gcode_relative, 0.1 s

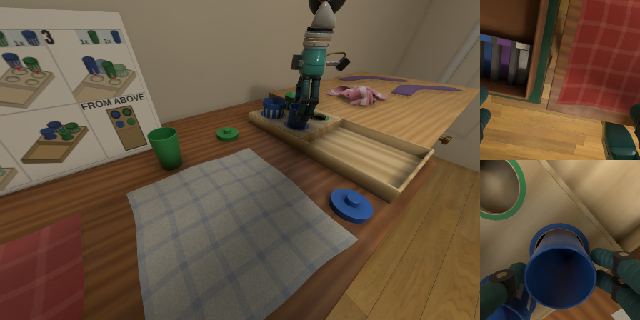R 369 -503 82, 1 1 -100, -64 76 0, 58, tips 0 -38 145, 12 36 146, -12 37 146. L 338 361 218, 0 0 -100, 0 -100 0, 126, tips 0 75 145, 12 -74 147, -12 -74 147. Base. Head -45 38. Camera 168 -61 259, 56 -56 -62, -71 -71 0

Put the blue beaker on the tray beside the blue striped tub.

T1 G91 G1 X0.0 Y0.0 Z0.0 A0.0 B0.0 C0.0 S74.4
T1 M100 (thumb) 0.0 1.0 0.0
